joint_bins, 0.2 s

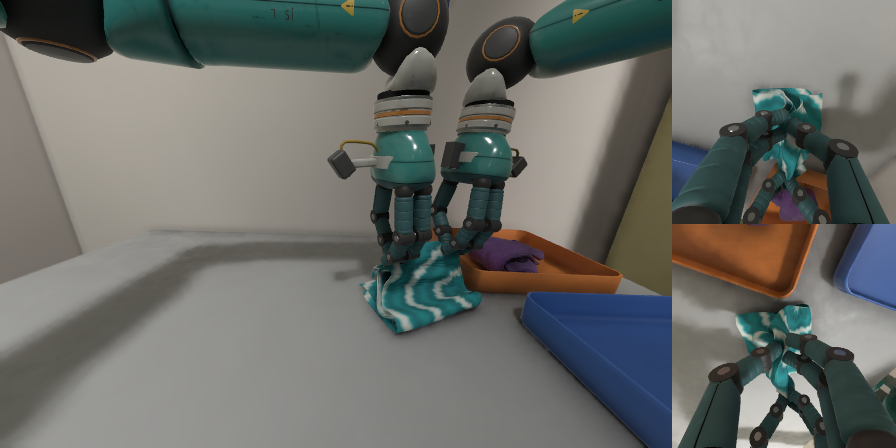R joints 103 57 -80 95 -79 79 36, 512 -127 86, -7 12 -99, -92 -39 1, 0, tips 0 -11 145, 12 7 146, -12 4 147. L joints 107 32 -76 92 -93 85 106, 469 -38 86, 4 -3 -100, 92 40 3, 0, tips 0 10 146, 12 -3 146, -12 -2 147. Torso joints 428. Base. Head 6 17. Camera 195 10 207, 95 10 -29, 10 -99 0

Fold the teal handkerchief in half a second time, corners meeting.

122 148 129 163 113 111 143 0 128 128 128 128 128 128 128 128 128 133 123 122 147 115 130 154 0 128 128 128 128 128 128 128 128 128 128 128 128 128 128 128
